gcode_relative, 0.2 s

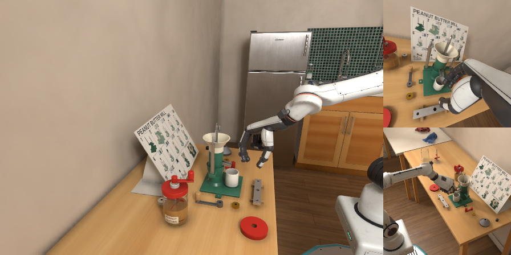R 560 106 140, 13 19 -97, 84 -55 0, 41, tips 21 35 177, 34 98 178, 9 98 178, -14 57 94, -31 56 85. Base. Camera 545 945 568, 28 -90 -34, -96 -29 -1

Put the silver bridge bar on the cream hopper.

G91 G1 X-7.8 Y2.9 Z-5.0 A-2.9 B2.1 C5.0 S41.4
